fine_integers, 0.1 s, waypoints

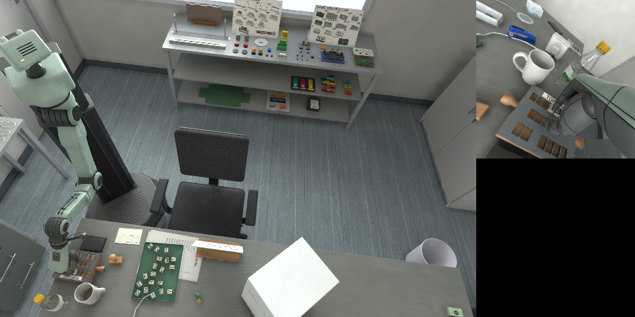R 512 -287 72, -8 7 -100, 72 -69 -10, 14, tips 20 32 149, 20 80 150, 8 52 90, -13 48 79. Base. Camera 1165 103 1500, -43 35 -84, 57 82 5
51167,-28672,7187,-28057,-11982,663,1439,1964,3246,14879,2012,7996,15046,795,5195,8974,-1324,4827,7925,0,0,0

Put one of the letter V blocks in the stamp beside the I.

51263,-28603,7895,-28045,-11977,669,1477,1982,3196,14880,1984,7966,15041,783,5203,8995,-1327,4891,7892,5,0,-3
